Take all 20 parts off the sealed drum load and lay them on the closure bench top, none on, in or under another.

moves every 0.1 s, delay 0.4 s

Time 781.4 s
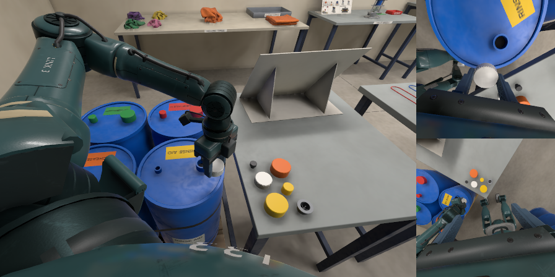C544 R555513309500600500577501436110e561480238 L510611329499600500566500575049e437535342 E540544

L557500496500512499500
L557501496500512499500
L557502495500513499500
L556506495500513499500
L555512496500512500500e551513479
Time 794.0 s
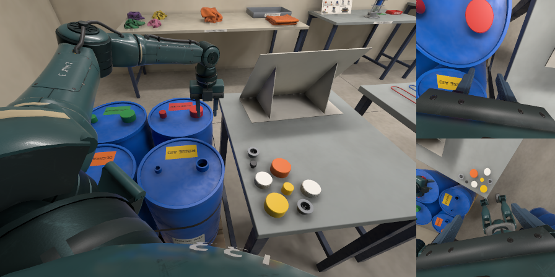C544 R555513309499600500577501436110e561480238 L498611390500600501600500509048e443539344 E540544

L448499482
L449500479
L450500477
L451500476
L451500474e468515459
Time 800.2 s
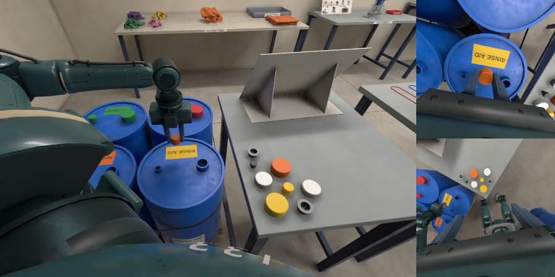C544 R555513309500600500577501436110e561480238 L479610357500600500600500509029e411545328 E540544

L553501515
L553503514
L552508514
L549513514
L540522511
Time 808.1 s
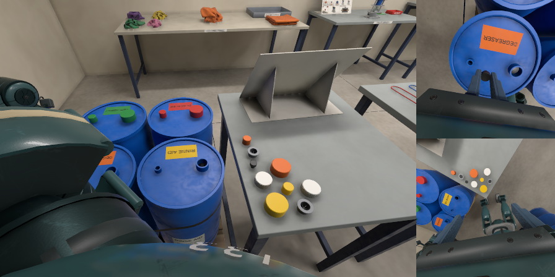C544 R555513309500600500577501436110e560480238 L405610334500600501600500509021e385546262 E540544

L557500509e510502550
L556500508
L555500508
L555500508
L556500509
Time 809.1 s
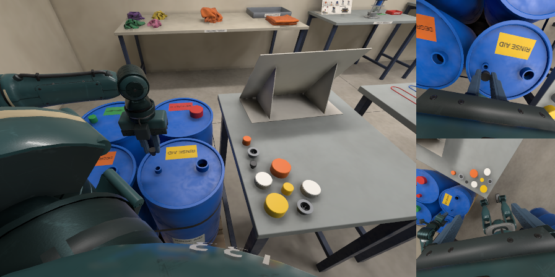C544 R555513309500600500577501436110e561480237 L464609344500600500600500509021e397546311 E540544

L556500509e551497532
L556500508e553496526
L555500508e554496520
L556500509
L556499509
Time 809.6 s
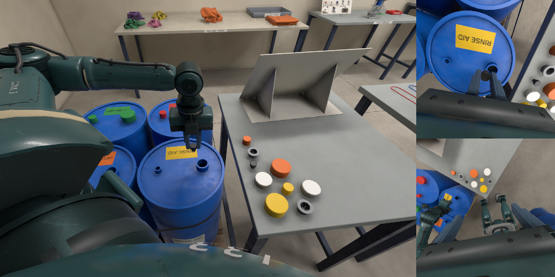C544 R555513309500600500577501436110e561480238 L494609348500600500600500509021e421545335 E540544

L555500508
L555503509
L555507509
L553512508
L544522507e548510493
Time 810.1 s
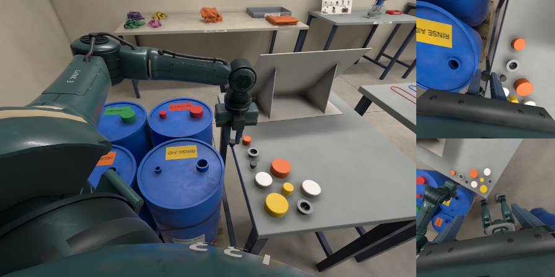C544 R555514309500600500577501436110e561480237 L524609353500600500600500509021e450544346 E540544

Re500501500 L533530506e537513491
L518531504
L506527502
L499522501
L499514501500500500500
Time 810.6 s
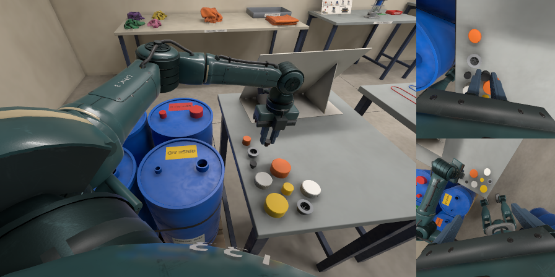C544 R555513309500600500577501436110e560480238 L551614357500600500600500509021e479547345 E540544

hold
L499503500
hold
hold
L499503500500500500512
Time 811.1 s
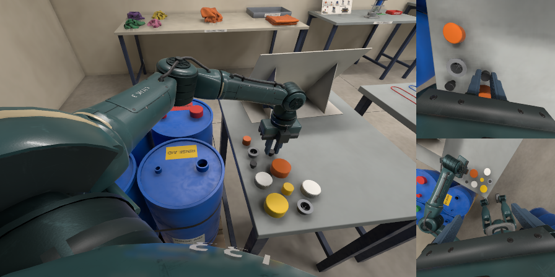C544 R555513309500600500577501436110e561480238 L556627358500600500600500509021e485554342 E540544

hold
hold
hold
hold
hold
L500491500
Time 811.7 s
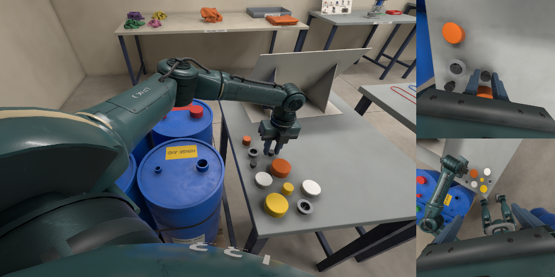C544 R555513309499600500577501436110e561480238 L556628358500600500600500509031e485554342 E540544

L499481501
L491470505
L481466510
L468471517e468483508
L458482522499500500515e463487508
L453491525
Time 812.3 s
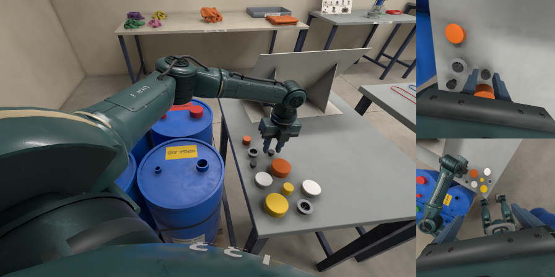C544 R555513309499600500577501436110e561480238 L556624358500600500600500509033e484553343 E540544

L452496525
L451498525
L451500525500500501500
L452500525e465497496
L452500526e468496495
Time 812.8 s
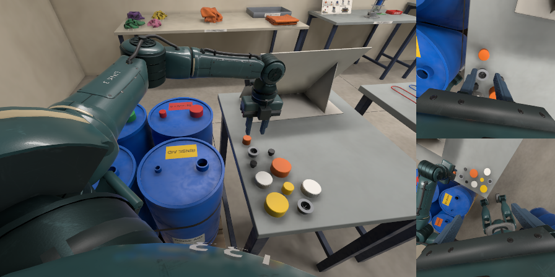C544 R555513309499600500577501436110e560480238 L538611367501600500600499509042e467545346 E540544

L451500526
L451501526
L451500526
L451500526
L452500525
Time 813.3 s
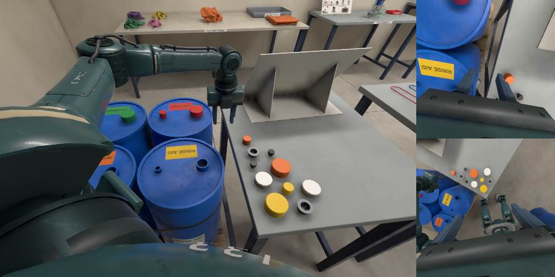C544 R555513309499600500577501436110e561480238 L515611379500600500600500509048e447545345 E540544

L452500525
L451500526e487497496
L452501526
L453503525
L455507523
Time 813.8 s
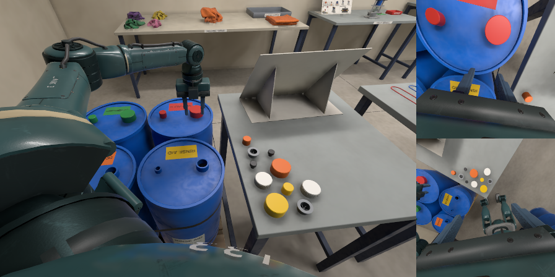C544 R555513309499600500577501436110e561480238 L489611393500600500600500509048e434546341 E540544

L463513520
L474517515
L486517508
L494514503
L499508501
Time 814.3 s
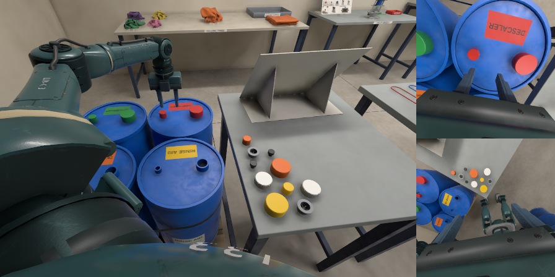C544 R555513309499600500577501436110e561480238 L461612407500600500600500509048e430547340 E540544

L500503500
hold
hold
L500509501
L500517501
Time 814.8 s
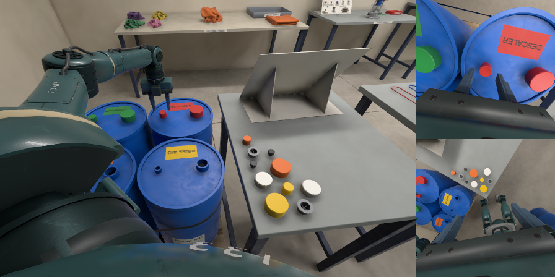C544 R555513309500600500577501436110e561480238 L453619411500600500600500509048e433550341 E540544

L500518501
L500514500500500500460
L500509500500500500460
L500504500500500500460
L500501501500500500466
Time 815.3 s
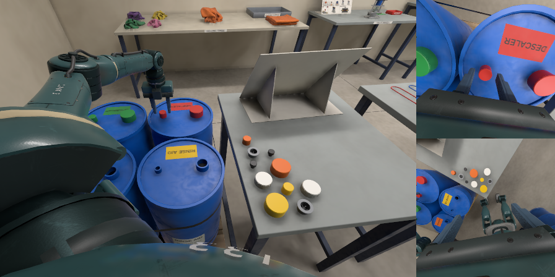C544 R555513309499600500577501436110e561480238 L453623411500600500600500509048e434551341 E540544

hold
hold
hold
L500496500
L500491500
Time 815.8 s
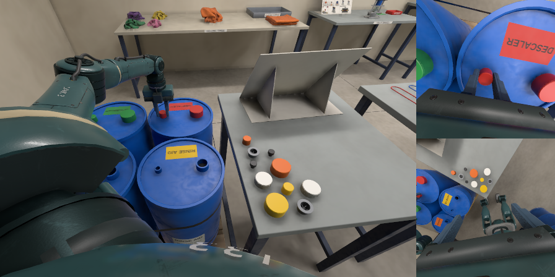C544 R555513309500600500577501436110e561480238 L453627412500600500600500509029e435553341 E540544

L500484500
L503477499
L515470496500503500500e495484499
L529469492500505500500
L541476487500507500500
L549486485500509500500
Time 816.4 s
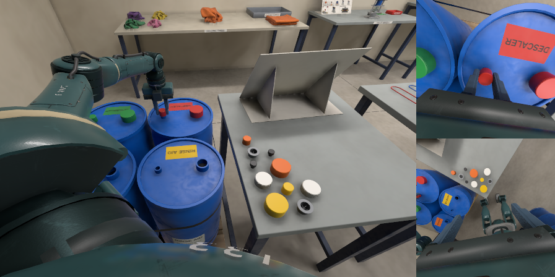C544 R555513309499600500577501436110e561480238 L453624411500600500600500509029e434552341 E540544

L553494484500510500500
L555498484499510500500
L554500484499510500500
L554500484500510499500e526498508
L554500484500510499500e527496506
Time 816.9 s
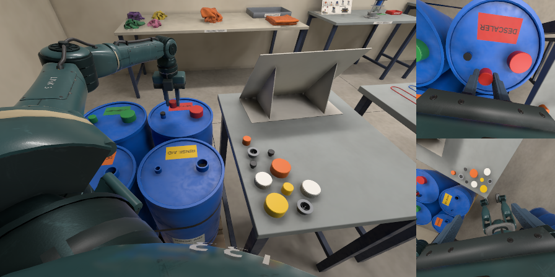C544 R555513309500600500577501436110e561480238 L469611407500600501600500499029e434546341 E540544

L554500484500510499500
L554501484500510500500
L554503484500510500500
L554507484500510500500
L551513485500509500500
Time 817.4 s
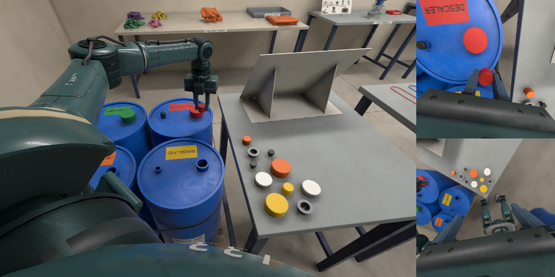C544 R555514309500600500577501436110e561480238 L496611399500600500598500482029e447546345 E540544

L543523487500508500500
L531530491500506499500e531513496
L517531495
L506526499
L501520500
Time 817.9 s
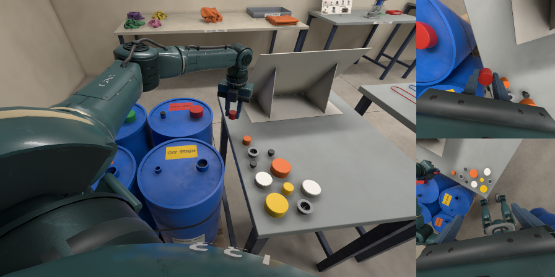C544 R555513309500600500577501436110e561480238 L527614390500600500593500463029e468548346 E540544

L500513500
hold
hold
hold
L499502500500500500512
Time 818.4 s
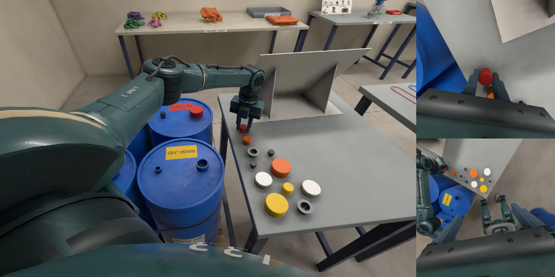C544 R555513309500600500577501436110e561480237 L536628388500600500591500458029e477555344 E540544

hold
hold
hold
hold
hold
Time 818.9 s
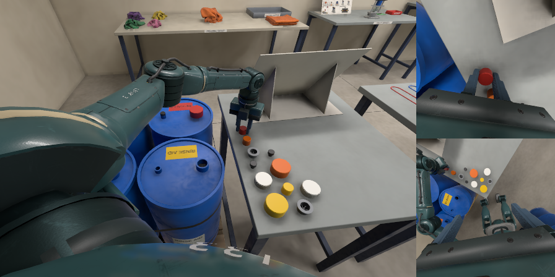C544 R555513309500600500577501436110e561480238 L536629388500600500591500458034e477556344 E540544

L500491500
L499481501
L494470502500499500500
L487464504500498501500
L472468508500495500500e474481506
L459477512500493500500
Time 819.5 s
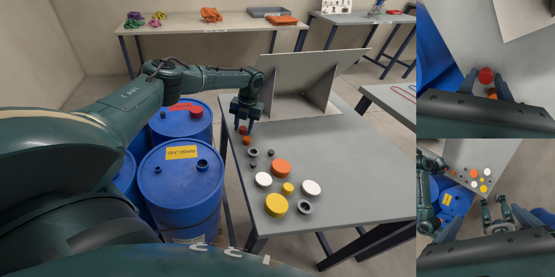C544 R555513309499600500577501436110e561480237 L536627388500600500591500458041e477555344 E540544

L451488514500491500500
L450494515500491500500
L449497515499490500500
L450499515499491500500
L449500515500491500500
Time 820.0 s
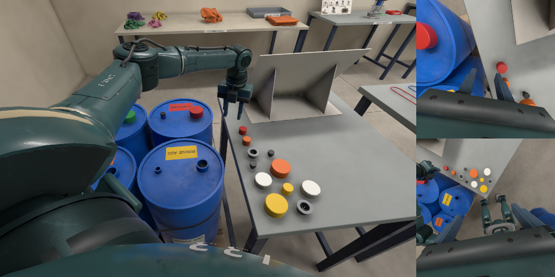C544 R555514309499600500577501436110e561480237 L522613392500600500594500466041e465548347 E540544

L449501515500491501500e471496494
L449501515500490501500
L449500515500490500500
L448500515500491500500
L448502515500491500500
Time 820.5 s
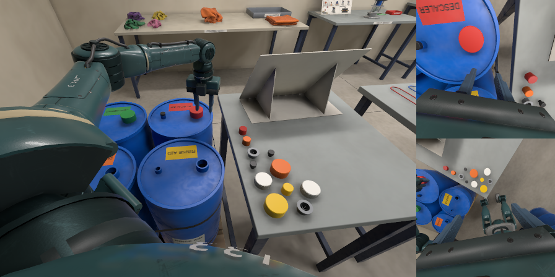C544 R555514309499600500577501436110e561480237 L495611399501600500598499482041e446547345 E540544

L451505515500491500500
L455509514500491501500
L463515511500493501500
L474519508500495500500
L487518504
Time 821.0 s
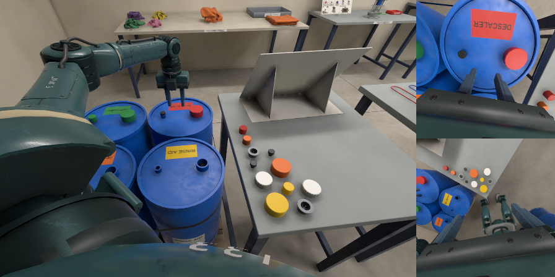C544 R555513309499600500577501436110e561480238 L468611407501600500600499500041e434546341 E540544

L495514502
L500507501
hold
hold
hold
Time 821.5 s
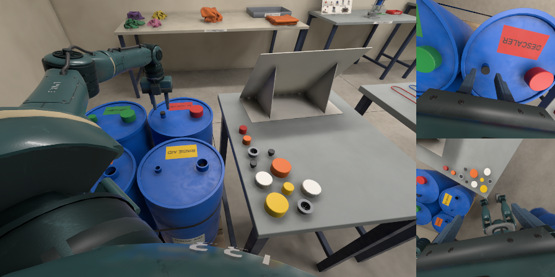C544 R555513309500600500577501436110e561480238 L453619411500600500600500509041e433550341 E540544

L500506500
L500512500
L500513500e504502501
L500510500500500500460
L500505500
L500503500
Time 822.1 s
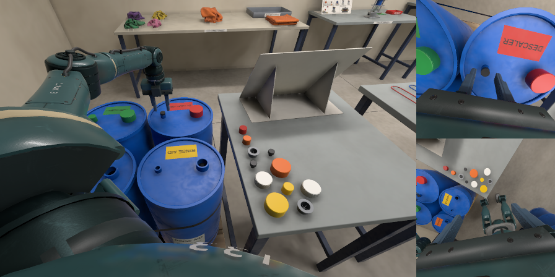C544 R555513309499600500577501436110e560480238 L453621412500600500600500509041e433551341 E540544

L500501500
hold
hold
hold
hold
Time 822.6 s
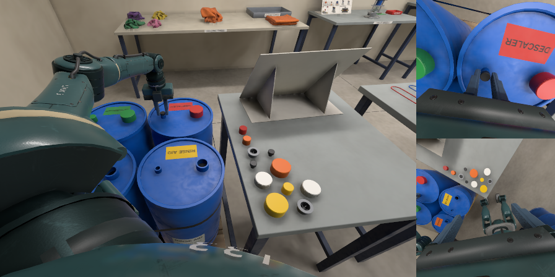C544 R555513309499600500577501436110e561480238 L453626412500600500600500509024e435552341 E540544

L501498500
L501494500
L501489500
L501483499
L507477498
L514472495
L529472491
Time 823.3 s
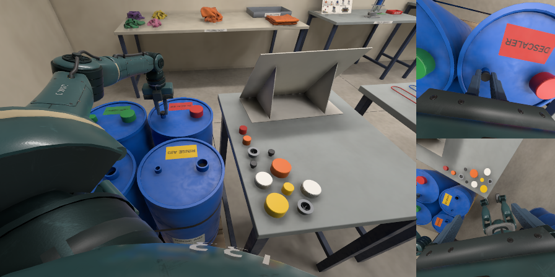C544 R555513309500600500577501436110e561480237 L453625411500600500600500509021e435552341 E540544

L541478486
L549486484
L550493484e512493505
L551497484500500500500
L552498483
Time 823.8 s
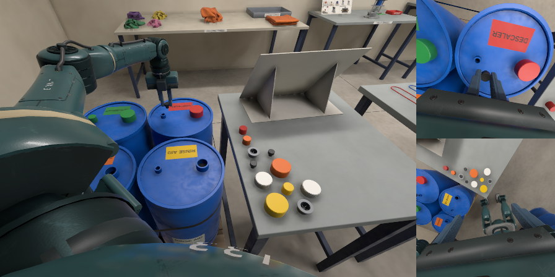C544 R555513309500600500577501436110e561480238 L460613409500600500600500509021e432547341 E540544

L552500483
L551501483
L552501483
L551500483e531498506
L551500483
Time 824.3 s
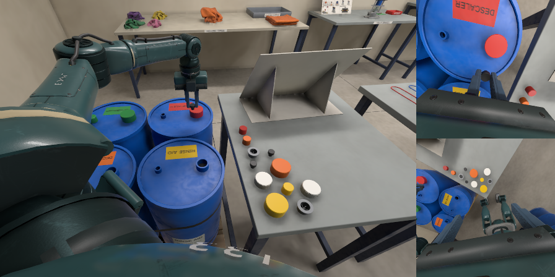C544 R555513309500600500577501436110e561480238 L486609401500600500600500509021e440545343 E540544

L552500484
L552502483
L551504484
L549508484
L547514485e541507493
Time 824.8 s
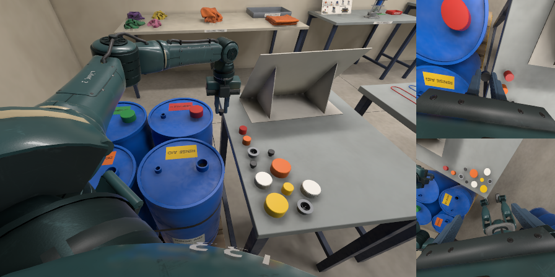C544 R555513309500600500577501436110e561480238 L517609391500600500600500509021e455545346 E540544

L538524488e537509492
L527530492
L513530496
L503525499
L500518500
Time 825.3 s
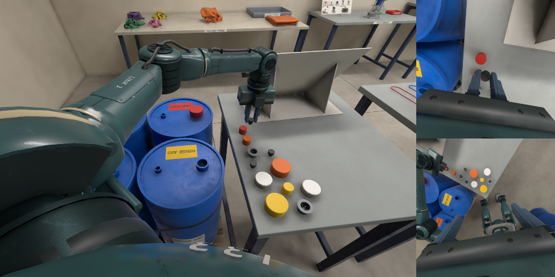C544 R555513309500600500577501436110e561480238 L540613384500600500600500509021e477548345 E540544

L500512500
L500506500
hold
hold
L500503500500500500512
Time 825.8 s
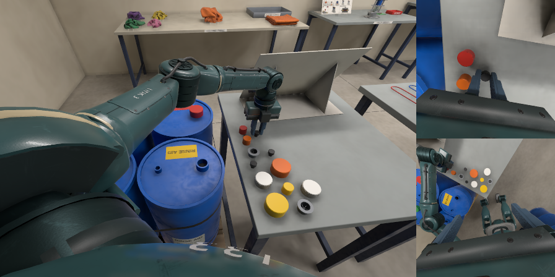C544 R555513309500600500577501436110e561480238 L548626382500600500600500509021e486555342 E540544

hold
hold
hold
hold
hold
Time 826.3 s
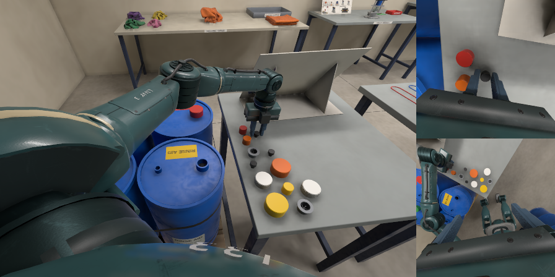C544 R555513309500600500577501436110e561480238 L548628382500600500600500509030e486555342 E540544

L499491501
L498480501
L489469502
L478465502501500500500
L463471505502500500500e456479510
L451482507502500501515
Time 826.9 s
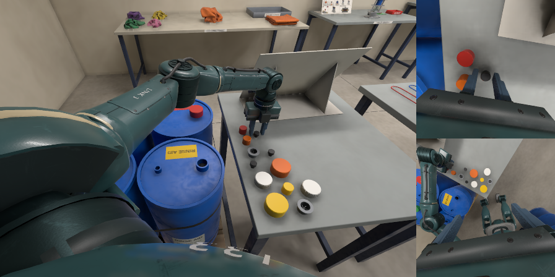C544 R555513309499600500577501436110e560480238 L547625382500600500600500509033e486555342 E540544

L445491508502500501500
L444497507502500501500
L445499507502500500500
L444500507502500500500
L445500508502500501500
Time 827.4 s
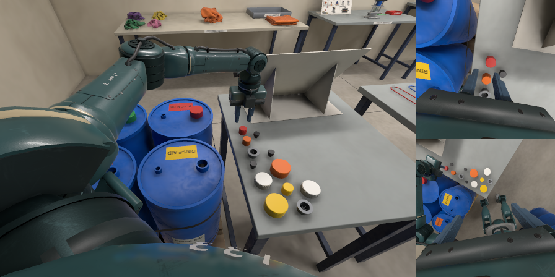C544 R555514309499600500577501436110e561480238 L530612384500600503600500509038e468546346 E540544

L444500508502500501500
L444500508502500500500e457497486
L444500507502500500500
L445500507502500501500
L444500508502500501500
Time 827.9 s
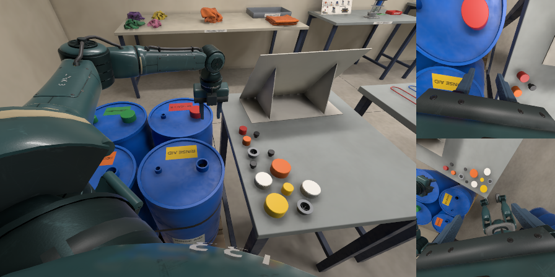C544 R555514309499600500577501436110e561480237 L501611388499600508600500509048e441546344 E540544

L445500508503500500500
L444500508
L444500508502500501500
L445500508503500501500
L445500508
